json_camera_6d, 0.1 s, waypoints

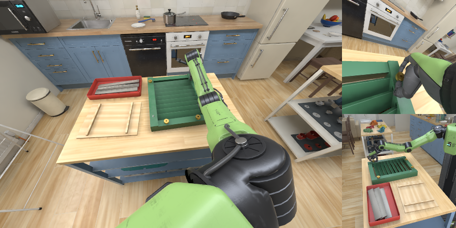R 154 -257 821, 0 62 79, 50 -68 53, 14, tips 15 27 106, 20 69 108, 6 44 71, -10 41 64. Base. Head -35 52. Camera 540, 0 -62 -79
{"arm": {"position": [0.154, -0.257, 0.821], "rotation": [-0.868, -0.389, 0.307, 0.496, -0.685, 0.534], "gripper": 0.014, "thumb": [0.015, 0.027, 0.106], "index": [0.020, 0.069, 0.108], "middle": [0.006, 0.044, 0.071], "ring": [-0.010, 0.041, 0.064]}, "base": [0.000, 0.000, 0.000], "head": [-0.609, 0.906]}

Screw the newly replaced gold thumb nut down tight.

{"arm": {"position": [0.154, -0.256, 0.821], "rotation": [-0.869, -0.389, 0.306, 0.495, -0.684, 0.535], "gripper": 0.005, "thumb": [0.005, 0.034, 0.105], "index": [0.029, 0.060, 0.107], "middle": [0.006, 0.044, 0.071], "ring": [-0.010, 0.041, 0.063]}, "base": [0.000, 0.000, -0.001], "head": [-0.608, 0.906]}
